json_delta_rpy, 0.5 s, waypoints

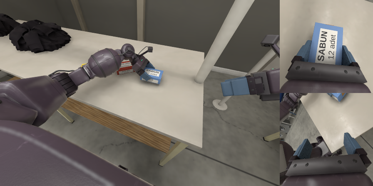R 523 -133 1071, 6 78 -63, 80 -41 -43, 94. L 693 168 909, 6 -78 -63, -100 -6 -1, 79. Camera 214 31 1296, 61 25 -75, 39 -92 0

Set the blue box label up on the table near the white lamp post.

{"right": {"position": {"x": 0.2, "y": -0.2, "z": -0.3}}, "left": {"position": {"x": 9.6, "y": -42.6, "z": 10.8}, "rotation": {"roll": 0.5, "pitch": 0.1, "yaw": -3.6}, "grip": 0.81}}
